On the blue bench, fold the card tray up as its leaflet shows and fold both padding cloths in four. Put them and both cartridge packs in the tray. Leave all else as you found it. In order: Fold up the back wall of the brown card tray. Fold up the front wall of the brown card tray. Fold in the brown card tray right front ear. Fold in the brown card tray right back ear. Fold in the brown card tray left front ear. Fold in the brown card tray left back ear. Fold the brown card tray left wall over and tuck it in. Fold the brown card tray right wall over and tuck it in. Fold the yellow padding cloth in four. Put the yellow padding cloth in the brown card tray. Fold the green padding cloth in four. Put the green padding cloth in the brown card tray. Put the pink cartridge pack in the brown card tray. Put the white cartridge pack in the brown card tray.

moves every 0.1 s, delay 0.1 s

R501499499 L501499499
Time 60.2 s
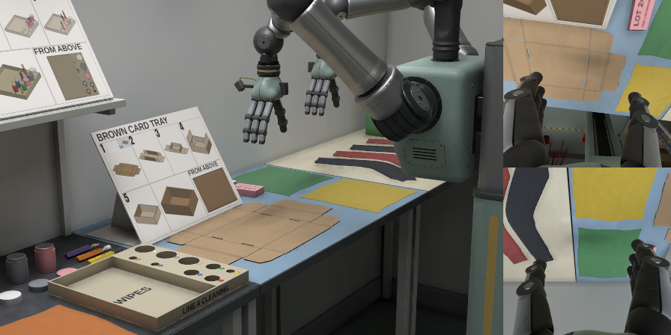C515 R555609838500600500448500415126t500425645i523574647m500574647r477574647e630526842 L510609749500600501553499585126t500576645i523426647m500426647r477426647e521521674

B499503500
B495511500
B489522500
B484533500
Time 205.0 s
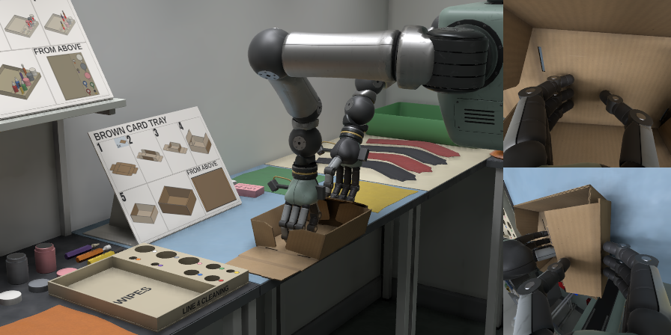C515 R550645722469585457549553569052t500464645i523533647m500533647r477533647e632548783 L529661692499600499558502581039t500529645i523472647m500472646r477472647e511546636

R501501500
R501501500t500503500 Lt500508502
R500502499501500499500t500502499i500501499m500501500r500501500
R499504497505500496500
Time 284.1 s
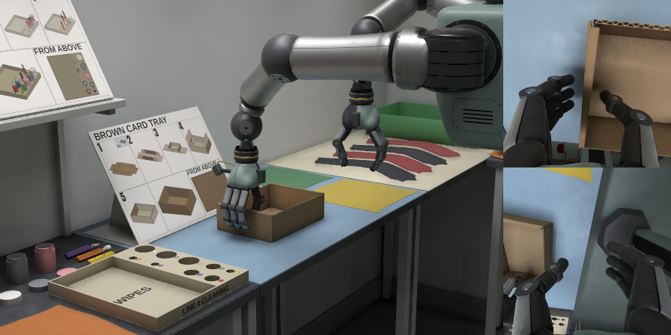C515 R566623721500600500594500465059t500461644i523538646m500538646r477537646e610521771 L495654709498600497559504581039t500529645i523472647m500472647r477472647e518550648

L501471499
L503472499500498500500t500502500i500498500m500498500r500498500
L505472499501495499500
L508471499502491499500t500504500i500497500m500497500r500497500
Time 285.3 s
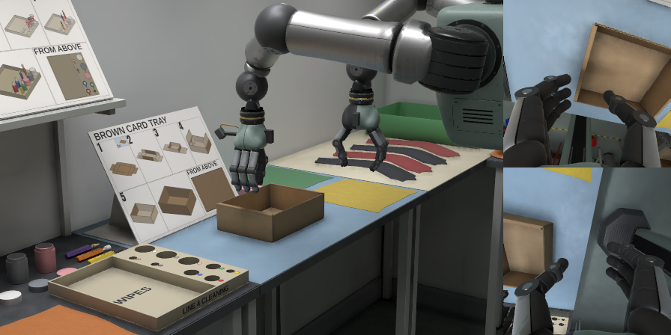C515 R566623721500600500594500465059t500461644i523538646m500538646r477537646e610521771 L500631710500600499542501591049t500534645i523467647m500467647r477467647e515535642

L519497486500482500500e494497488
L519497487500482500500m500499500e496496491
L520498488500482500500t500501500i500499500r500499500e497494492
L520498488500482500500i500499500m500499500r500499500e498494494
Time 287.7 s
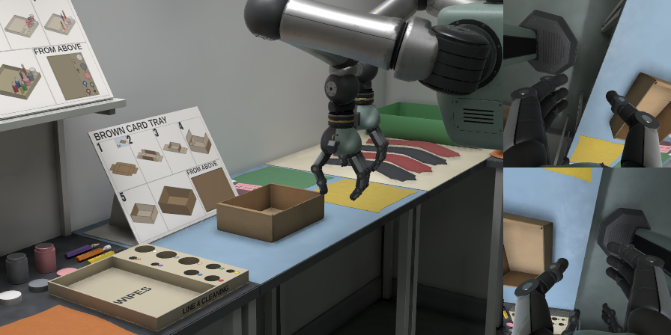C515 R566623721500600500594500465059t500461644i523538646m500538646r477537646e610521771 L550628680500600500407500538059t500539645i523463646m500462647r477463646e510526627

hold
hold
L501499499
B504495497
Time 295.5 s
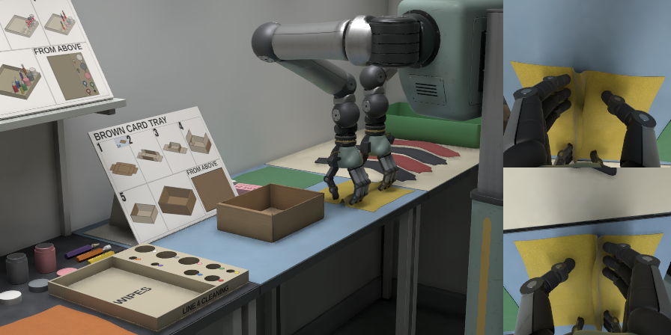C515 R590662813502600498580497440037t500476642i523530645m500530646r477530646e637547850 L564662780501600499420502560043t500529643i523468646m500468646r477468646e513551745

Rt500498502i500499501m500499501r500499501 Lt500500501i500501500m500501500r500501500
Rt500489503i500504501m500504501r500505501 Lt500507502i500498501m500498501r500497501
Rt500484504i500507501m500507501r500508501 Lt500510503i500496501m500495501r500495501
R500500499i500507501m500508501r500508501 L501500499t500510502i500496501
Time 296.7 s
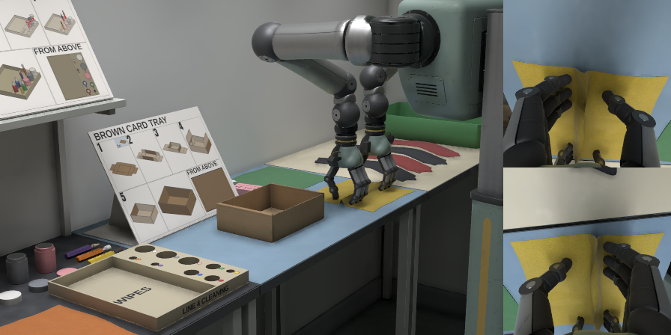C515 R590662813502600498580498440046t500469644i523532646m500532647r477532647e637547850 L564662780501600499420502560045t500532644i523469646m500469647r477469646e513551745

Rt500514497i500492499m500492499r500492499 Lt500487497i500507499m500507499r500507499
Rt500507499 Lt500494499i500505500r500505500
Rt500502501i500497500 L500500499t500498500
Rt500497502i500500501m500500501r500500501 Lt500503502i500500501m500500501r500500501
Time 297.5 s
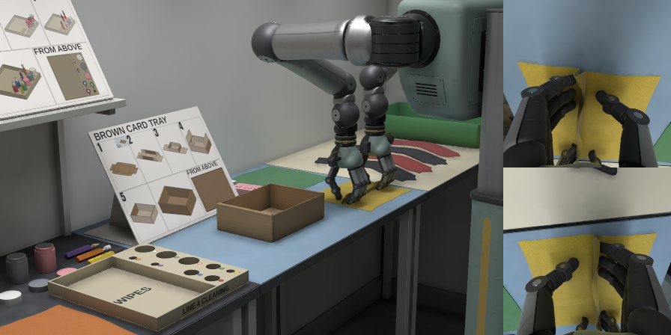C515 R590662813502600498580497440030t500477644i523525646m500525646r477525646e637547850 L565662780502600498420502560030t500523644i523475646m500475646r477475646e512551745

Rt500493501i500503501 Lt500508501m500498500r500497500
Rt500494501i500503501 Lt500507501r500497501
Rt500498501i500500501m500499500r500499500 Lt500503501i500501500m500502500r500501500
Rt500503500i500499500m500498500 Lt500497500i500502500m500502500
Rt500508498i500496499m500496499r500496499 Lt500491498i500505499m500504499r500505499
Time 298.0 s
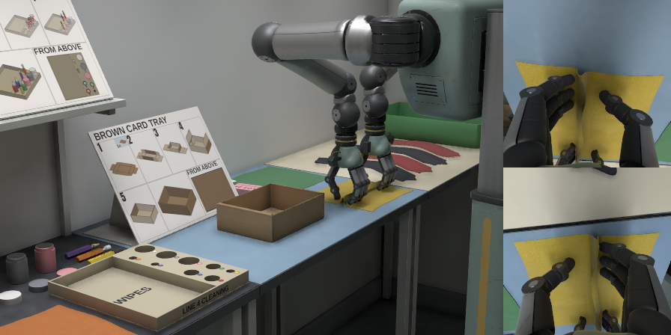C515 R590662813502600498580498440038t500472645i523527647m500527647r477527647e637547850 L565662780502600499420502561037t500528644i523473647m500473646r477472647e513551745

Rt500513496i500493498m500494498r500494498 Lt500486496i500507498m500506498r500507498
Rt500510497i500494499m500495499r500494499 Lt500488497m500506499r500506499
Rt500505499i500497500r500497500 Lt500495499m500503500r500503500
Rt500500501 Lt500500501i500502501
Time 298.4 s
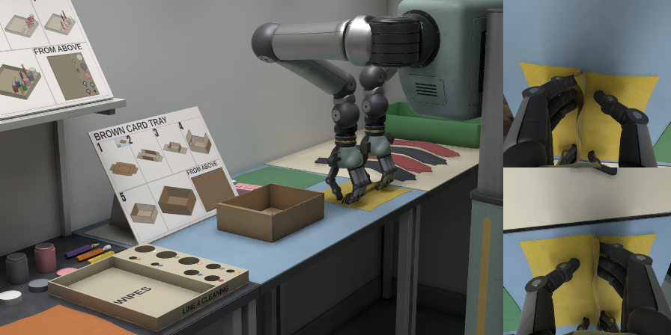C515 R590662813502600498580497439023t500481642i523522645m500522645r477522645e637547850 L564662780502600498420502560021t500518642i523479645m500478645r477478645e513551745

Rt500498502 Lt500502502i500501501
Rt500497502i500500501m500500501r500500501 Lt500503502i500500501m500500501r500500501
hold
Lt500510502i500494501m500495501r500495501
Lt500511502i500493501m500494501r500494501
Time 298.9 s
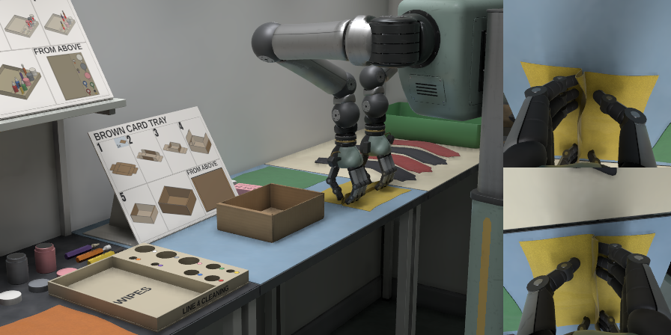C515 R590662813502600498580497440023t500480644i523521646m500521646r477521646e637547850 L565662780502600498420502560021t500519644i523480646m500480646r477479646e513551745

Lt500512502i500492501m500493501r500493501
Lt500511501m500496500r500495501
Lt500509501
Lt500508501m500499500
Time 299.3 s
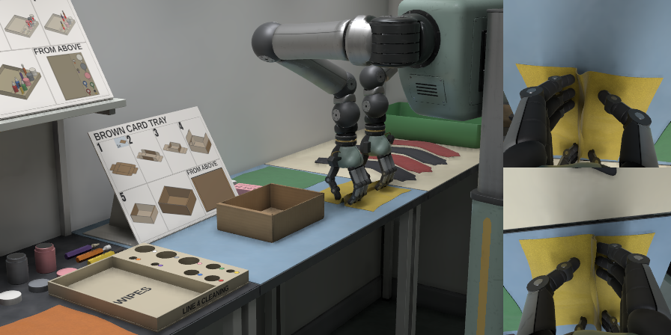C515 R590662813502600498580497440023t500480644i523521646m500521646r477521646e637547850 L565662780502600499420502561036t500527644i523472647m500473647r477473647e513551745

Lm500501500
Rt500498500 Lt500504501
Li500501500r500499500
Rt500498500 Lt500502501
Rt500498501i500501500m500501500r500501500 Lr500500501
Rt500497501i500502500m500502500r500502500 Lt500501501i500502499r500501500
Rt500497501 Lt500500501
Rt500496501i500503501r500502501 Li500502500
Rr500502501 Lt500499501r500501500
Rt500495501
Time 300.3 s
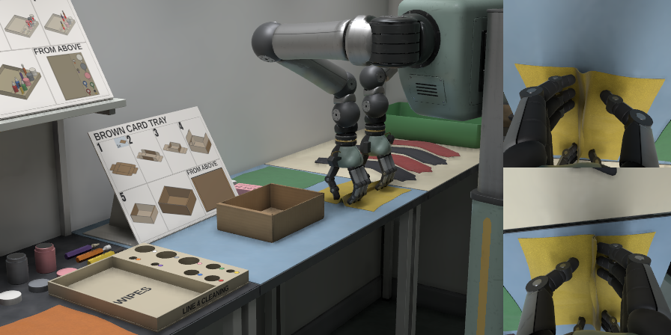C515 R590662813502600498580498440027t500478644i523522646m500522646r477522646e637547850 L564661780501600499420502561037t500529645i523474646m500474647r477473647e513551745

Lt500499501
Rt500496501i500502500r500502500
hold
Ri500502500 Lt500499500
Ri500502501
Lt500498500
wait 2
Rt500497501r500499500
Lt500498499
hold
Lt500497499
Ri500501500
hold
Rt500497501
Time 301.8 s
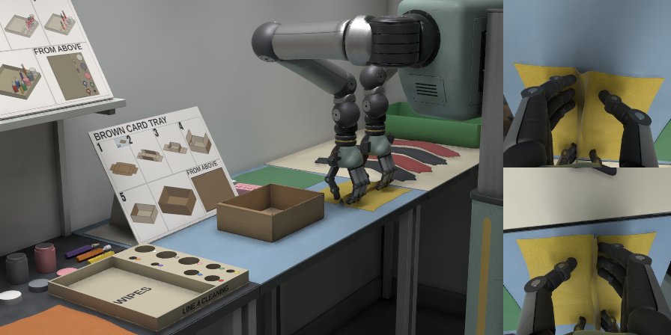C515 R590662813502600499580498440030t500475645i523524646m500523646r477523646e637547850 L564662780501600499420502560035t500527645i523475647m500474647r477474647e513551745

Rt500497502i500500501
hold
Lt500499500
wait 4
Rt500496500
Ri500500499
hold
hold
Rt500497501 Lr500500499
Lt500500501
hold
Lr500500501
hold
R500501500
hold
Lt500501500
hold
hold
hold
Rt500498501
hold
Lr500500499
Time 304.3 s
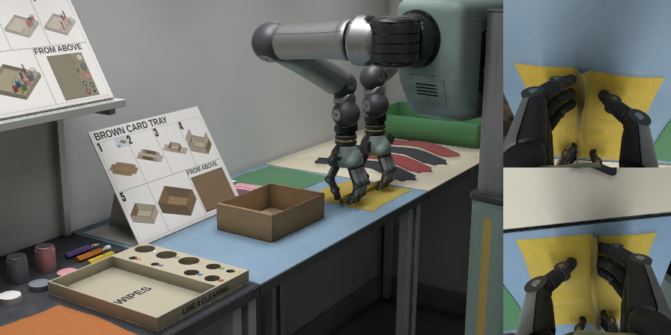C515 R590662813502600499580498440030t500475645i523523646m500523646r477523646e637547850 L564661780501600499420502560035t500527645i523475647m500474647r477475646e513551745

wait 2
Rt500497501
Rt500501500i500498500m500499500r500498500
Rt500504499 Lr500500501
Rt500511497i500495499m500495499r500495499
Rt500517494i500492498m500492498r500492498 Lt500501500
Rt500514495
Rt500507498i500496499m500496499r500496499
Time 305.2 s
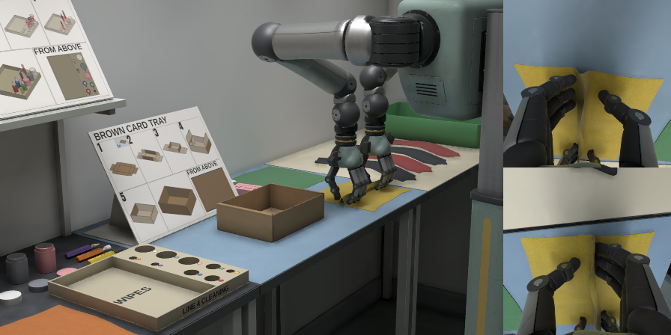C515 R590662813502600498580498439018t500483643i523519645m500519645r477519646e637547850 L564661780501600499420502561035t500527645i523475647m500474647r477475647e513551745

Rt500500502i500499501m500499501 Lr500499500
Rt500496503i500501501m500501501r500501501
Rt500495503i500501501m500501501
hold
Rt500497501i500501501r500500501
Rt500497501
Lt500501501
Rm500501501
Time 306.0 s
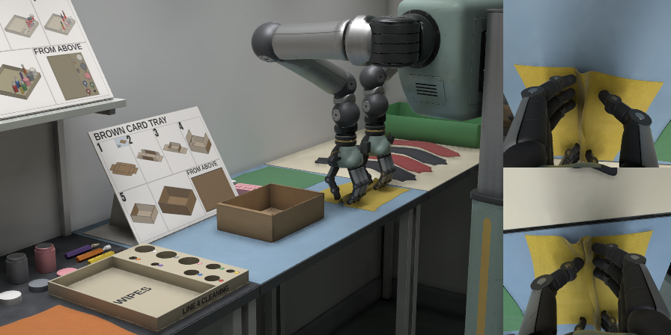C515 R590662813502600498580498440014t500485644i523516646m500516646r477516646e637547850 L564661780502600499420502560035t500527645i523475647m500474647r477475647e513551745

Rt500498501
Rr500501500
hold
hold
hold
hold
hold
Rt500498501
hold
Lt500502501
hold
hold
hold
Lt500502500
hold
hold
hold
hold
hold
hold
Lt500501501
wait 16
Rt500497501i500502500m500501500r500501500
Rt500496501m500502500r500502500
Rt500495501i500503500
Rt500495501m500502500
Rt500495501
Rt500495501
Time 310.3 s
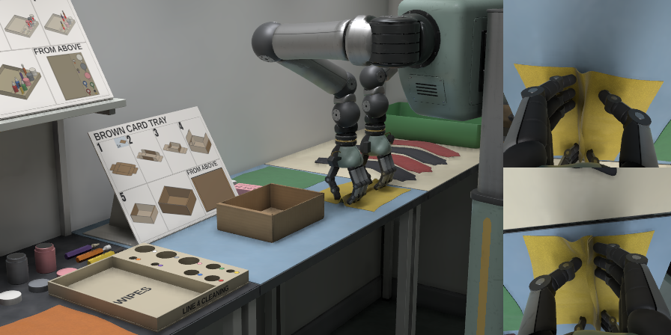C515 R590662813502600498580498440019t500482644i523519646m500518646r477518646e637547850 L565661780501600499420502561035t500527645i523475647m500474647r477474647e513551745

Rt500495501
Rt500495502i500500501
hold
hold
Rt500496501
hold
hold
Rt500496502
hold
hold
Rt500497501
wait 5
Lt500502500
hold
Ri500500499
hold
hold
hold
hold
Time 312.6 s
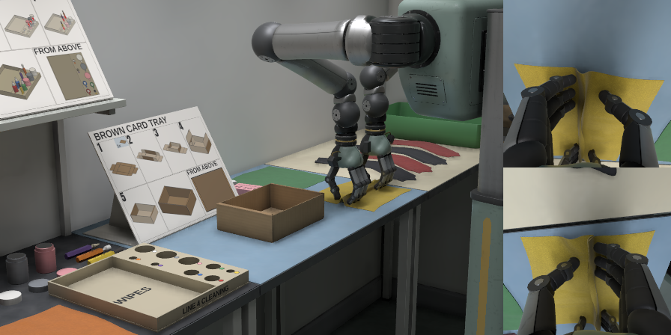C515 R590662813502600499580498440022t500479645i523519646m500519646r477518646e637547850 L565661780501600499420502561035t500527645i523475647m500474647r477474647e513551745

Lt500501501
Rt500497501
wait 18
Rt500501500i500499500m500498500r500499500
Rt500504499
Rt500512496i500496499m500495499r500495499
Rt500518493i500492498m500492498r500492498
Rr500492498
Rt500508497
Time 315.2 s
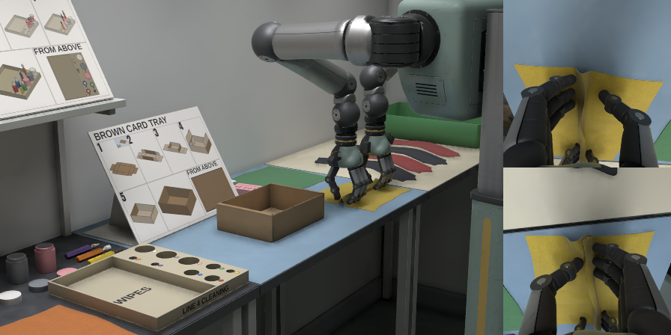C515 R590662813502600498580498440009t500488642i523515645m500514646r477514645e637547850 L564661780501600499420502561035t500527645i523475647m500474647r477474647e513551745

Rt500500501i500498500m500498500r500498500
Rt500496503i500500501m500499500r500501501
Rt500495503i500502501
Rt500495503i500502501m500501501r500502501
Rt500496502i500502501
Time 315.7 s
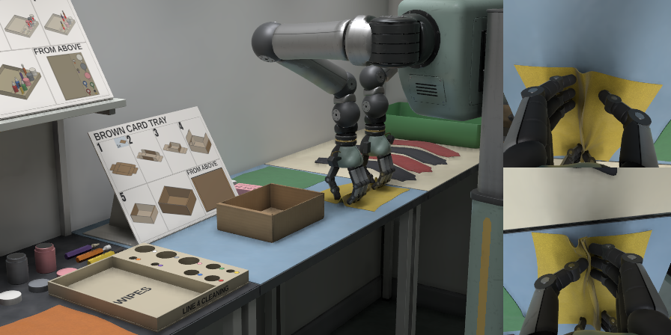C515 R590662813502600498580498440002t500492641i523511645m500512645r477511645e637547850 L564661780501600499420502561035t500527645i523475647m500474647r477474647e513551745

Rt500497502r500502501
hold
Rt500498501
Rt500498501i500501501
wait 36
Rt500497501
Rt500496501i500502501m500502501r500502501
hold
Rt500496501
hold
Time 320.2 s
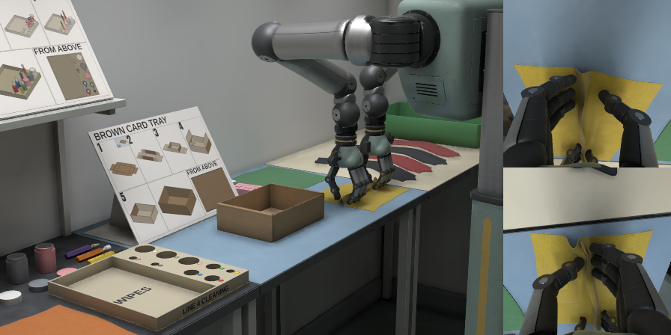C515 R590662813502600498580498440010t500486644i523513646m500513646r477513646e637547850 L564661780501600499420502561035t500527645i523475647m500474647r477474647e513551745

Rt500497501i500502501m500502500r500502500
Rt500497501i500503501
Rt500497501m500502500r500502500
Rt500497501m500501500 Lt500502500
Rt500497501
Rt500497501r500499500
hold
Rt500497501
Ri500503500
Lt500501501
Rt500497501
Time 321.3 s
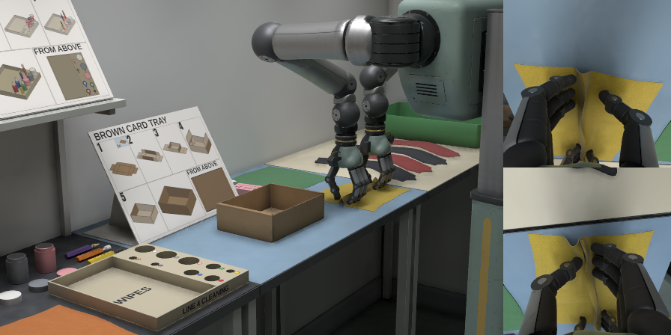C515 R590662813502600498580498440014t500484645i523515646m500515646r477514646e637547850 L565662780502600499420502561036t500527645i523475647m500474647r477474647e513551745

Ri500501501r500501500
hold
hold
hold
hold
Ri500500501
Rm500499500
hold
Ri500499500
Rt500499501
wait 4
Rt500499501
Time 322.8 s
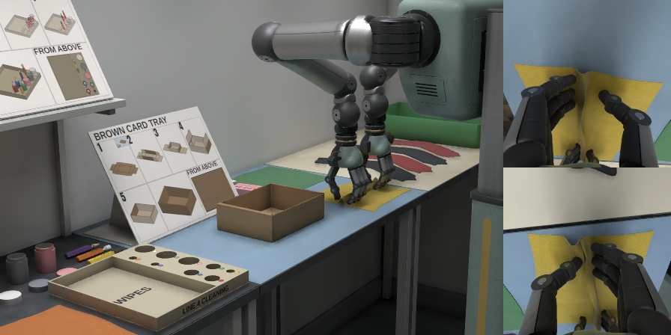C515 R590662813502600499580498440013t500484645i523514647m500514646r477515646e637547850 L565661780501600499420502561035t500527645i523475647m500474647r477474647e513551745

hold
hold
Ri500500499
hold
hold
hold
Rt500498500
hold
Ri500500501
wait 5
Rt500499501i500501500
hold
hold
hold
Rt500502500i500498500m500498500r500498500
Rt500505498m500498499
Rt500511495i500495498m500495498r500495498
Rt500515493i500492497m500492497r500492497
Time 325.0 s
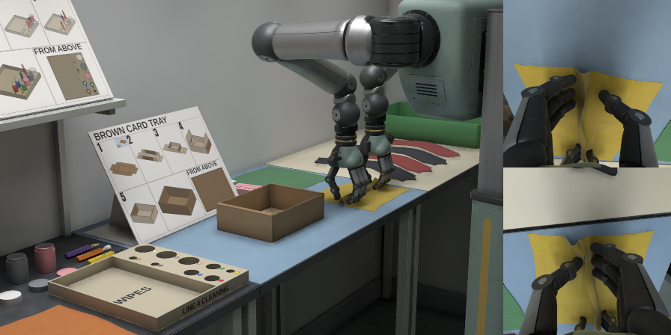C515 R590662813502600499580498439010t500485645i523513646m500513646r477514646e637547850 L565661780501600499420502561035t500527645i523475647m500474647r477474647e513551745

Rt500511495i500494498m500494498r500494498
Rt500506498i500497499m500496499r500497499
Rt500504499i500499500
Rt500502500i500501501m500497500r500501501
Rt500501500
Rt500500501i500502501m500498500r500502501
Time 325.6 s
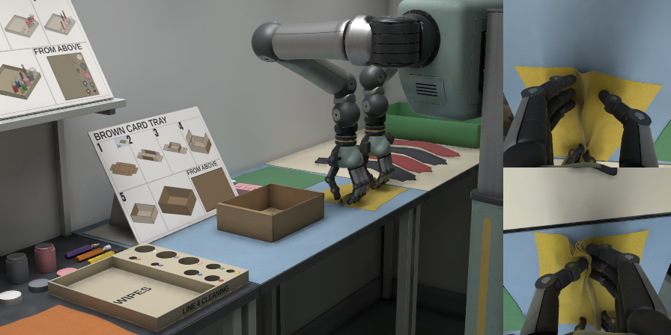C515 R590662813502600498580498440001t500492642i523508645m500511646r477509645e637547850 L564661780501600499420502561035t500527645i523475647m500474647r477474647e513551745

Rt500499501
Rt500498501i500502501m500499500r500502501
Rt500498501
Rt500498501
Rt500498501
hold
Rm500500501
Rt500498501
hold
Ri500501501
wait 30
Rt500501500i500499500m500499500
Rt500504498i500498499m500498499r500498499
hold
Rt500503499r500498500
Rt500503499m500498499
Rt500505499i500499500m500497499r500498500
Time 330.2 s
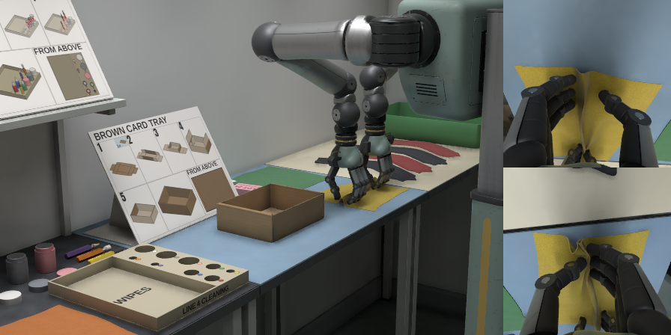C515 R590662813502600498580497440001t500491643i523508645m500510646r477509646e637547850 L564661780501600499420502561035t500527645i523475647m500474647r477474647e513551745

Rt500504499
Rt500503499r500499500
Rt500502499
Rt500501500i500500501m500498500r500501500
Rt500500501i500501500
hold
Ri500501500
Rr500501501
Rt500499500
hold
hold
Rm500499500
Ri500500501
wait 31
Rt500502499i500499499m500498499r500499499
Rt500509496i500496498m500494498r500495498
Rt500516493i500492497m500490497r500492497
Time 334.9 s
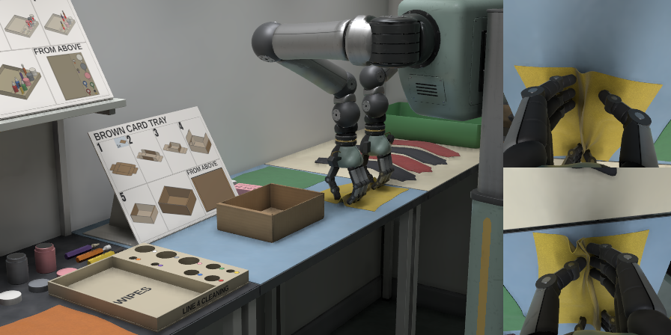C515 R590662813502600498580497440002t500490644i523508646m500510647r477509646e637547850 L564661780501600499420502561035t500527645i523475647m500474647r477474647e513551745

Rt500519490i500491496m500488495r500491496
hold
Ri500495498r500494498
hold
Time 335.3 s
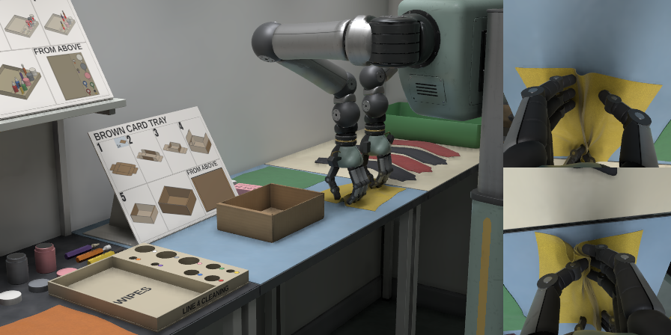C515 R590662813502600498580498440000t500493643i523501643m500511647r477503644e637547850 L564661780501600499420502560035t500527645i523475647m500474647r477474647e513551745

hold
Rm500486495
Rt500517491
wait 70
Lt500501500
hold
hold
hold
hold
hold
hold
hold
Lt500501501
Li500499500
hold
hold
hold
hold
hold
Lt500501501
hold
hold
hold
hold
hold
L500501499t500498500i500502500m500502500r500502500
Lt500496499
Lt500489497i500506499m500505499r500506499
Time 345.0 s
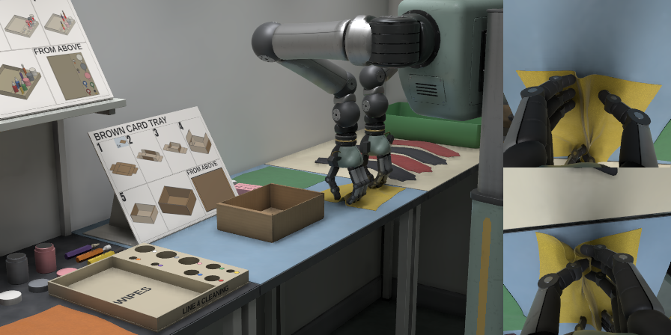C515 R590662813502600498580498440000t500494643i523500643m500511647r477501644e637547850 L564661780501600499420502561034t500527645i523474647m500474647r477475647e513551745

L501501498t500482494i500509498m500509498r500509498
Li500509498
Lm500506499r500506499
Lt500497500
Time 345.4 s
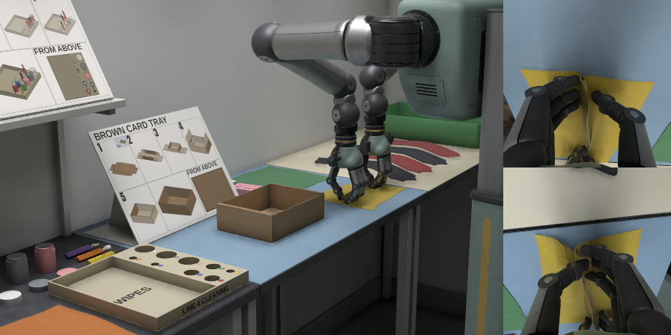C515 R590662813502600498580498440000t500494643i523500643m500512647r477500643e637547850 L564662780502600498420502561013t500513641i523482645m500482645r477482645e513551745

hold
Lt500502502
Lt500500501i500501500m500502500r500501500
Rr500498499 Lt500496499i500504500m500504500r500503500
Lt500492497i500505499m500505499r500505499
Lt500486494i500508498m500508498r500508498
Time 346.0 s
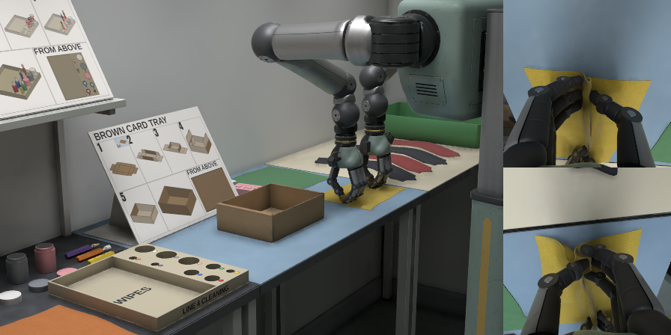C515 R590662813502600498580498440000t500494643i523500643m500512647r477500643e637547850 L564662780502600498420502560007t500510642i523486645m500485645r477486645e513551745

Lt500485493i500509497m500510497r500510497
Rm500485495 Lt500487493i500508497m500509497r500508497
Lt500486493i500507498m500512496r500508498
Li500505499m500513496
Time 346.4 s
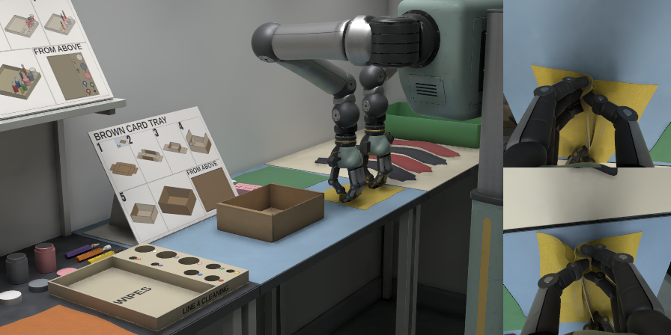C515 R590662813502600498580498440000t500494643i523500643m500512647r477500643e637547850 L564662780502600498420502560000t500503639i523495642m500487645r477494643e513551745

Lt500484490i500506498m500516494r500507497
Lt500481488i500507498m500518493r500509496
Lt500480487m500519493r500509496
Li500505498m500520493
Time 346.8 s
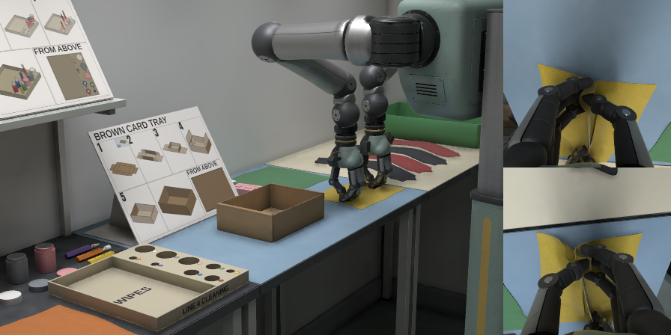C515 R590662813502600498580498440000t500494643i523500643m500512647r477500643e637547850 L565662780502600498420502561000t500502639i523500641m500486646r477497643e513551745

Lt500480487m500521492r500509496
hold
Li500502500m500522491
Lm500523491r500509496
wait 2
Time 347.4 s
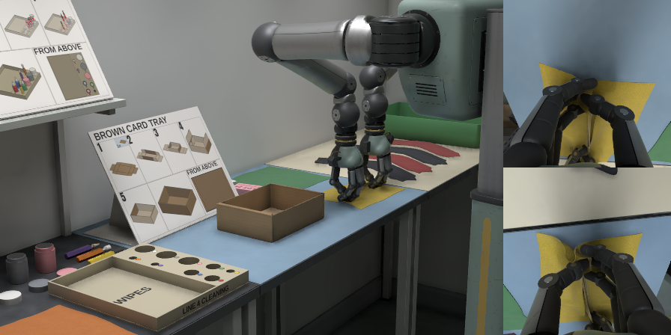C515 R590662813502600498580498440000t500494643i523500643m500512647r477500643e637547850 L565662780502600498420502561000t500499639i523505640m500485647r477498643e513551745

R501499499t500515492i500499500m500486495r500499499 L500498499t500485491i500499501m500521493r500507497e501496501
R501496500t500513493i500500501m500487495 L500495499t500489494i500496502m500518494r500504498
R501494500t500512494m500487495r500501500 L500493498t500492496i500495502m500517494r500503499
R501492499t500510495m500487496 L500492498t500493497i500495503m500516495r500502500
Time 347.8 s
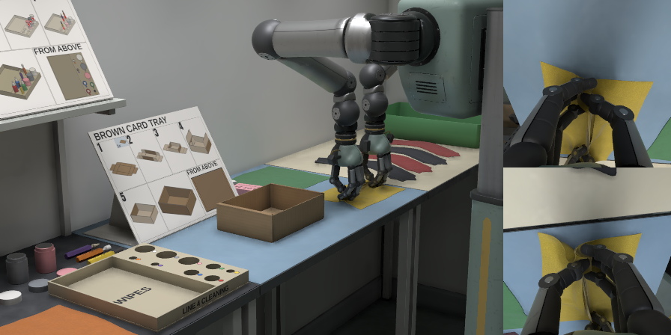C515 R590661813502600498580497440000t500495643i523500644m500512648r477500643e637546850 L565660780502600498420502561000t500499639i523504641m500485648r477498643e513549745

R501488499 L500488499t500494498i500496502m500515495r500501500
R501485500i500501500 L500484499t500495498
R501483499501500500500 L500483498
R500482499t500509496 L500483499i500499501m500514495
